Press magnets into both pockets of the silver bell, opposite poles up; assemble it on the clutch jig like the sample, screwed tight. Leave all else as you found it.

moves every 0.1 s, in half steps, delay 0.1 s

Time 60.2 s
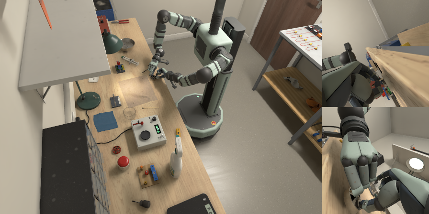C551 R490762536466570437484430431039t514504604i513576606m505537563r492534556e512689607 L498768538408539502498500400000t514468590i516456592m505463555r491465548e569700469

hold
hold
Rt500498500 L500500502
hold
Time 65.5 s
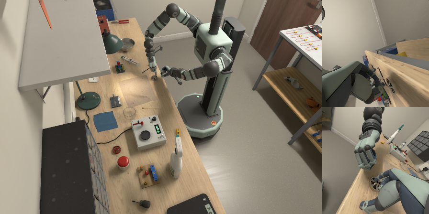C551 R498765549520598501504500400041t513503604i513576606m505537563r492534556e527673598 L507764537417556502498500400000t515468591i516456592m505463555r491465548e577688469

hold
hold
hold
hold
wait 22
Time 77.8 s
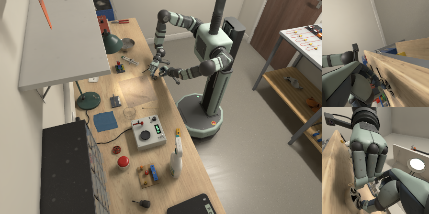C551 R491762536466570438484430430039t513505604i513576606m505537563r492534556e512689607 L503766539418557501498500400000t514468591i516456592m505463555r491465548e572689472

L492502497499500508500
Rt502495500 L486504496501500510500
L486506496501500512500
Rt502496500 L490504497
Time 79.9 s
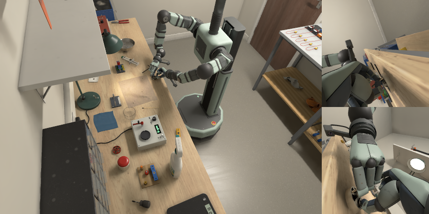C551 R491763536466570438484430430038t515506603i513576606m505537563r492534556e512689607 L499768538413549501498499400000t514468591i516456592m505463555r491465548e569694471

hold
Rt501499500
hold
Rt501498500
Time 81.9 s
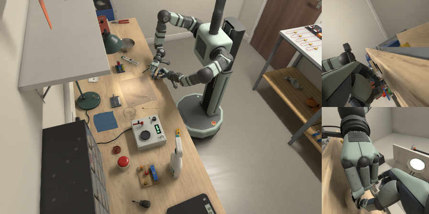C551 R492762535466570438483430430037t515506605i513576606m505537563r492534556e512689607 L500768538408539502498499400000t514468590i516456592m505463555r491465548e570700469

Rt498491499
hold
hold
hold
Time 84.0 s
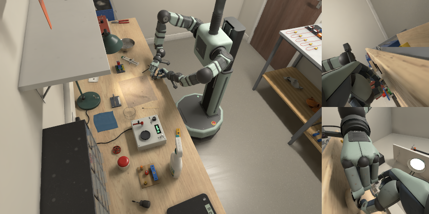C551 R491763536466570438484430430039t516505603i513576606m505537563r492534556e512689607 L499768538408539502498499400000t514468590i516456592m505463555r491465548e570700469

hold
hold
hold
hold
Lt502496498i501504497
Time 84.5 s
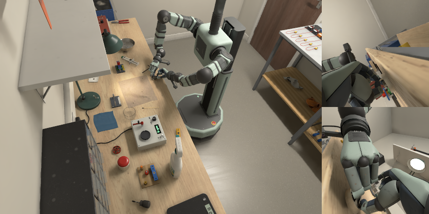C551 R491763536466570438484430430039t516505603i513576606m505537563r492534556e512689607 L499768538408539502498499400000t514468590i516456592m505463555r491465548e570700469

hold
hold
hold
hold
L502498500
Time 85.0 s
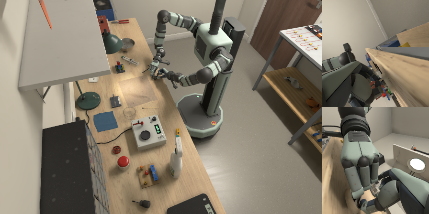C551 R491763536466570438484430430039t516505603i513576606m505537563r492534556e512689607 L499768538408539502498499400000t515468590i516456592m505463555r491465548e570700469

hold
L502498502
L502500504
hold
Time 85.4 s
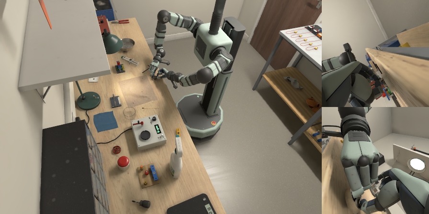C551 R491763536466570438484430430039t516505603i513576606m505537563r492534556e512689607 L499768538408539502498499400000t515468590i516456592m505463555r491465548e570700469

hold
hold
hold
hold
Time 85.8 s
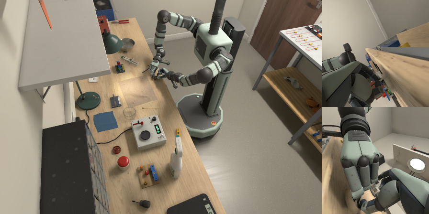C551 R491763536466570438484430430039t516505603i513576606m505537563r492534556e512689607 L500768538408539502498499400000t515468590i516457592m505463555r491465548e570700469

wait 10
Rt501495500
hold
hold
L502498502
L500496502500500498500
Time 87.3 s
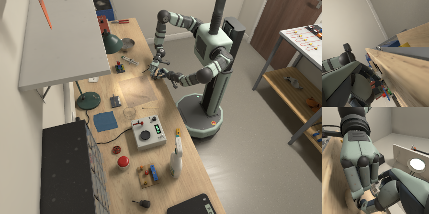C551 R491763536466570438484430430039t516505603i513576606m505537563r492534556e512689607 L500768538408539502498499400000t515468590i516457592m505463555r491465548e570700469

L500496500501500492500
L500496500500500484500
L500496500498500480500
L500496502498498480500
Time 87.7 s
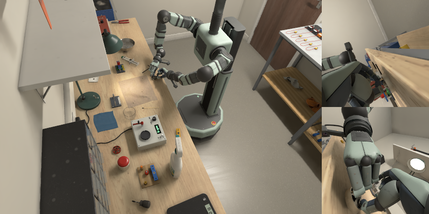C551 R491763535466570438484430430039t516505603i513576606m505537563r492534556e512689607 L499768538410543502498500400000t515468590i516457591m505463555r491465548e570697470

L500498502499498488500
L500500500500500496500
hold
hold
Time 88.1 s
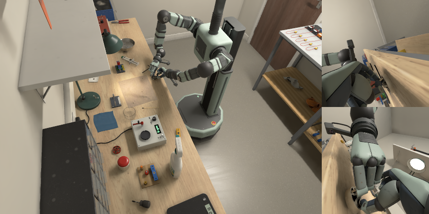C551 R491763536466570438484430430039t516505603i513576606m505537563r492534556e512689607 L499768538416554501498500400000t515468590i516457591m505463555r491465548e570692472

L502498502
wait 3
L504498502
L503498504t500495498i500503499
hold
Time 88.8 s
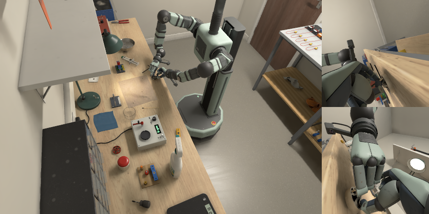C551 R491763536466570438484430430039t516505603i513576606m505537563r492534556e512689607 L500768538416554501498500400000t515468590i516457591m505463555r491465548e570692472

L500500502
Rt502494500
L500500502
L500500500
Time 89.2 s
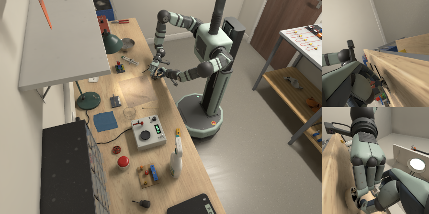C551 R491763536466570438484430430039t516505603i513576606m505537563r492534556e512689607 L499768538416554501498500400000t515468591i516456592m505463555r491465548e569692472

Rt501494499
Rt500494499 L500500500
Rt500495499 L500500502
Rt502493500 L500500502
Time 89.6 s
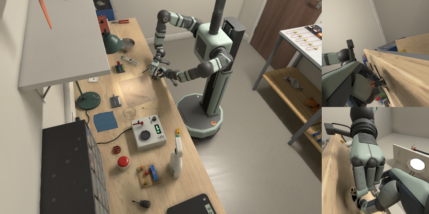C551 R491763535466570438484430430039t516504602i513576606m505537563r492534556e512689607 L499768538416554501498500400000t515468591i516456592m505463555r491465548e569692472

hold
Rt501494500
hold
Rt501493499
Rt502493499
hold
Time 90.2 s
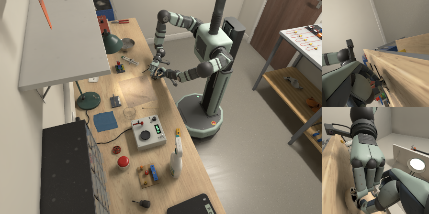C551 R491763535466570438484430430040t516504602i513576606m505537563r492534556e512689607 L499768538416554501498500400000t515468591i516456592m505463555r491465548e569692472

hold
Rt500493500
Rt502493500 L502498504i501504497
hold
Rt501493499
Rt502492499
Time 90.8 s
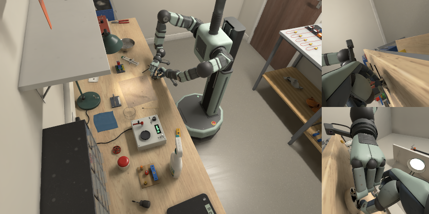C551 R491762535466570438484430430040t516504603i513576606m505537563r492534556e512689607 L499768539416554501498500400000t515468591i516456592m505463555r491465548e569692472

hold
Rt500492499
hold
Rt502492499 L502500500500500498500
Rt500492499 L502498500497500490500
Rt502492499 L502496498496500481500
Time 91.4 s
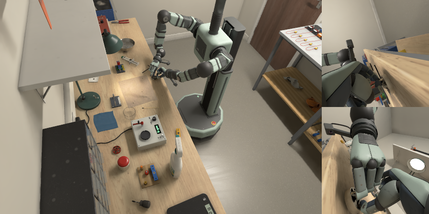C551 R491762535466570438484430430041t516503602i513576606m505537563r492534556e512689607 L499768539416554501498500400000t515468591i516456592m505463555r491465548e569692472

Rt500492499
Rt502492499 L502500502498500496500
Rt500492499
Rt502491499 L498500502
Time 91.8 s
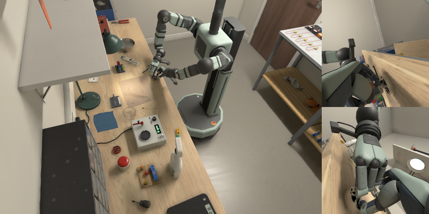C551 R491762535466570438484430430041t516502602i513576606m505537563r492534556e512689607 L499768538421561500498498400000t515468591i516456592m505463555r491465548e569688475

Rt500491499
Rt502491499 L500500500
Rt500491499
Rt502490499 L500500502
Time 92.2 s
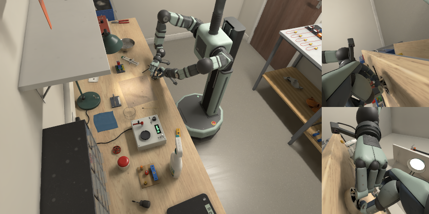C551 R491762535466570438484430430042t516502602i513576606m505537563r492534556e512689607 L499768538421561500498498400000t515468591i516456592m505463555r491465548e569688475

Rt500490499
Rt502490499
Rt500490499 L500498502
Rt502490499
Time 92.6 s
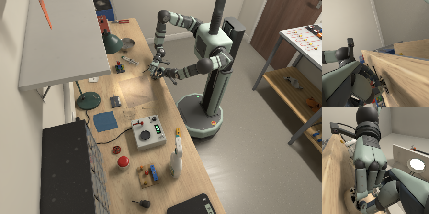C551 R491762535466570438484430430042t516502602i513576606m505537563r492534556e512689607 L499768538421561500498498400000t515468591i516456592m505463555r491465548e568688475

Rt500490498
Rt502490498
Rt500490498
Rt502491499
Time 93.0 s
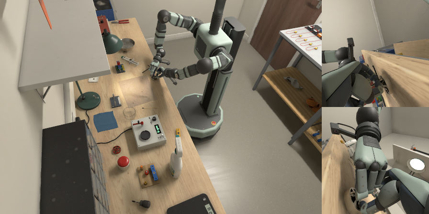C551 R492762535466570438484430430042t516501602i513576606m505537563r492534556e512689607 L499768538421561500498498400000t515468591i516456592m505463555r491465548e568688475

Rt500491499
hold
Rt501491499 L500500500
Rt501492499
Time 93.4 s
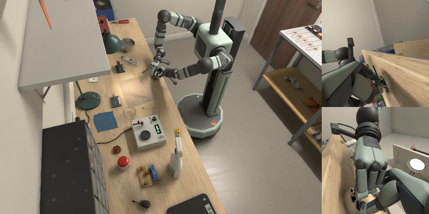C551 R492762536466570438483430430043t516500602i513576606m505537563r492534556e513689607 L499768538421561500498498400000t515468591i516456592m505463555r491465548e568688475

hold
hold
hold
Rt500491499 L502500502
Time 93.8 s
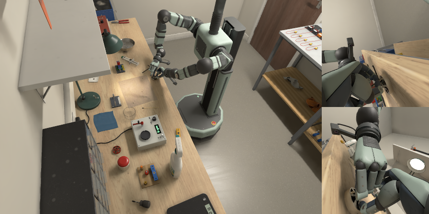C551 R492762536466570438483430430043t516501602i513576606m505537563r492534556e513689607 L499768538421561500498498400000t515468591i516456592m505463555r491465548e568688475

hold
Rt501492499
L502500502501500506500
Rt502491499 L504500502502500514500
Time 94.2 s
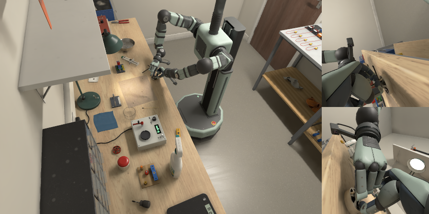C551 R492762536466570438483430430043t516501602i513576606m505537563r492534556e513689607 L499768538420561500498498400000t515468591i516456592m505463555r491465548e568688475

Rt500491499 L504500500504500517500
Rt501492499 L504500498504500517500
Rt501492498 L504500500502500516500
L504500502502500514500
